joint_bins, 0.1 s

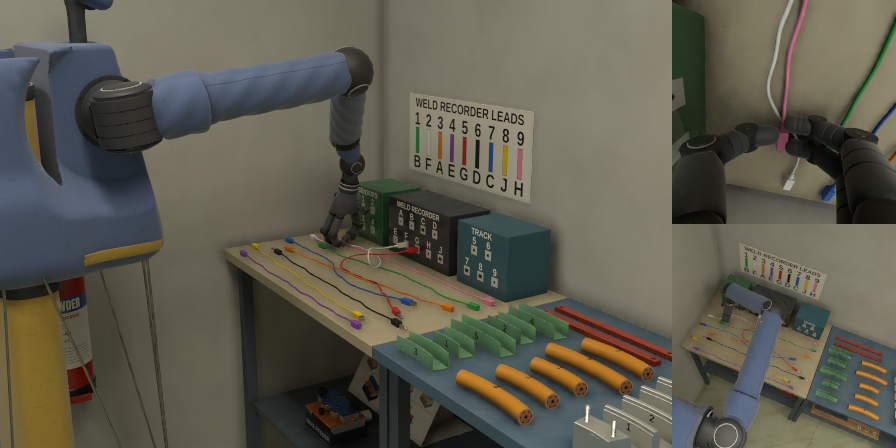R joints 99 2 -127 74 -44 22 -22, 855 159 6, -3 21 -98, -98 -19 -1, 5, tips 0 -17 159, 15 9 159, -15 13 159. Torso joints 763. Base. Camera -502 -1916 739, 52 81 -26, 84 -55 -2

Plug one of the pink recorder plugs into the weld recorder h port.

130 128 129 129 127 129 128 0 128 128 128 128 128 128 128 128 128 128 128 128 128
